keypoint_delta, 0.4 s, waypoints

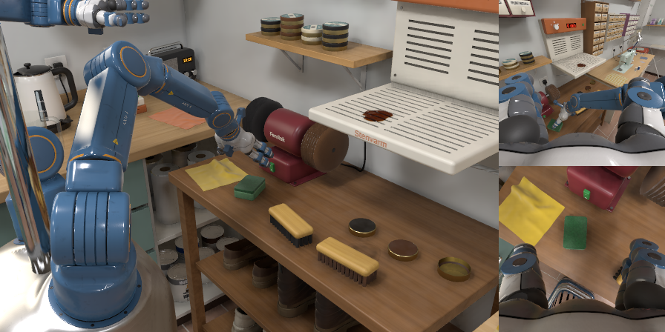R -40 599 1277, 26 80 54, 90 0 -43, 115, tips 0 -72 116, 15 70 117, -15 70 117. L -276 199 1174, 99 7 -15, -15 -3 -99, 115, tips 0 72 116, 15 -71 117, -15 -71 117. Camera 1581, -2 45 89, 100 4 0

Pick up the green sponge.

R497560545500499501500499502t500500500 L500500500500500500500500500
